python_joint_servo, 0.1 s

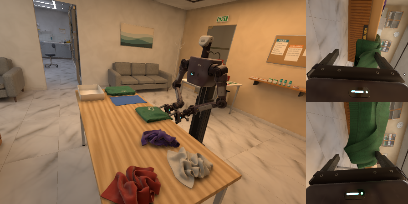R joints -1 23 -72 82 66 -9 -59, 426 -98 757, 97 0 -26, 26 0 97, 110. L joints -16 13 -48 85 49 5 107, 426 84 757, 97 0 -26, 26 0 97, 110. Torso joints 765. Base. Camera 1259 1059 1423, -50 -79 -36, -86 49 11
right.servo_j([-0.022, 0.404, -1.265, 1.427, 1.144, -0.158, -1.021])
right.gripper.move(0.110)
left.servo_j([-0.287, 0.223, -0.840, 1.478, 0.850, 0.086, 1.864])
left.gripper.move(0.110)
torso.move(0.765)
base.move(0.000, 0.000, 0.000)

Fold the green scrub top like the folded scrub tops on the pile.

right.servo_j([-0.022, 0.404, -1.264, 1.428, 1.143, -0.160, -1.022])
left.servo_j([-0.287, 0.223, -0.840, 1.479, 0.850, 0.083, 1.863])
